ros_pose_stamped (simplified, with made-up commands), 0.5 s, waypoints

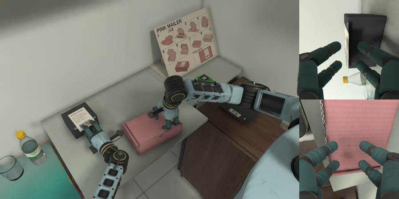R 490 -70 953, 22 -3 -98, 97 -10 22, 33, tips 19 -25 131, 19 24 131, -19 24 131, -19 -25 131. L 672 182 924, 99 2 -11, -11 0 -99, 25, tips 19 20 131, 19 -20 131, -19 -20 131, -19 20 131. Base. Camera 106 313 1639, 54 -43 -72, -63 -77 -1
right_pose: {position: {x: 0.4901, y: -0.0703, z: 0.9528}, orientation: {x: 0.738, y: 0.665, z: 0.073, w: 0.084}}
right_gripper: {position: 0.0329}
right_thumb: {thumb_x: 0.0185, thumb_y: -0.0251, thumb_z: 0.1313}
right_index: {index_x: 0.0186, index_y: 0.0240, index_z: 0.1313}
right_middle: {middle_x: -0.0186, middle_y: 0.0242, middle_z: 0.1313}
right_ring: {ring_x: -0.0186, ring_y: -0.0250, ring_z: 0.1315}
left_pose: {position: {x: 0.6725, y: 0.1820, z: 0.9244}, orientation: {x: -0.530, y: 0.521, z: -0.469, w: 0.477}}
left_gripper: {position: 0.0245}
left_thumb: {thumb_x: 0.0187, thumb_y: 0.0205, thumb_z: 0.1313}
left_index: {index_x: 0.0186, index_y: -0.0202, index_z: 0.1314}
left_middle: {middle_x: -0.0186, middle_y: -0.0202, middle_z: 0.1312}
left_ring: {ring_x: -0.0186, ring_y: 0.0202, ring_z: 0.1312}
base: {forward: 0.0000, left: 0.0000, turn_left: 0.000}

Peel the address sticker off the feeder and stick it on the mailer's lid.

right_pose: {position: {x: 0.5575, y: -0.1294, z: 0.9882}, orientation: {x: 0.741, y: 0.668, z: 0.047, w: 0.053}}
right_gripper: {position: 0.0134}
right_thumb: {thumb_x: 0.0185, thumb_y: -0.0154, thumb_z: 0.1313}
right_index: {index_x: 0.0186, index_y: 0.0128, index_z: 0.1313}
right_middle: {middle_x: -0.0186, middle_y: 0.0147, middle_z: 0.1313}
right_ring: {ring_x: -0.0186, ring_y: -0.0138, ring_z: 0.1314}
left_pose: {position: {x: 0.6896, y: 0.1812, z: 0.9250}, orientation: {x: -0.531, y: 0.521, z: -0.468, w: 0.477}}
left_gripper: {position: 0.0238}
left_thumb: {thumb_x: 0.0187, thumb_y: 0.0204, thumb_z: 0.1314}
left_index: {index_x: 0.0186, index_y: -0.0209, index_z: 0.1306}
left_middle: {middle_x: -0.0186, middle_y: -0.0209, middle_z: 0.1305}
left_ring: {ring_x: -0.0186, ring_y: 0.0201, ring_z: 0.1312}
base: {forward: -0.0001, left: 0.0000, turn_left: 0.000}
